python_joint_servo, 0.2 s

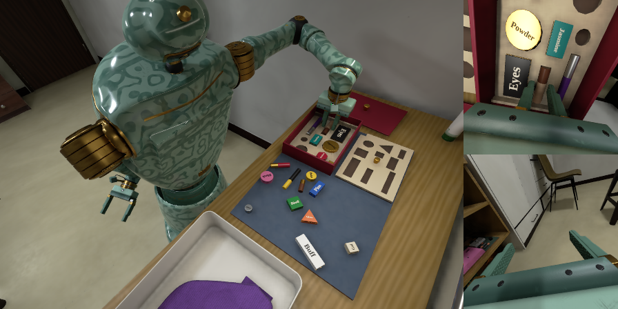R joints -34 -1 -29 39 46 121 149, -132 -323 497, 36 -89 -28, -93 -36 -4, 110. L joints 112 92 -100 125 -125 101 -84, 413 421 771, 0 0 -100, -100 -6 0, 26. Torso joints 142. Base. Camera 620 -271 1367, -50 45 -74, 74 67 -9
right.servo_j([-0.595, -0.020, -0.513, 0.685, 0.799, 2.116, 2.603])
right.gripper.move(0.110)
left.servo_j([1.953, 1.598, -1.749, 2.175, -2.187, 1.763, -1.475])
left.gripper.move(0.026)
torso.move(0.142)
base.move(0.000, 0.000, 0.000)

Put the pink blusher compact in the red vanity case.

left.servo_j([1.989, 1.604, -1.682, 2.186, -2.185, 1.882, -1.529])
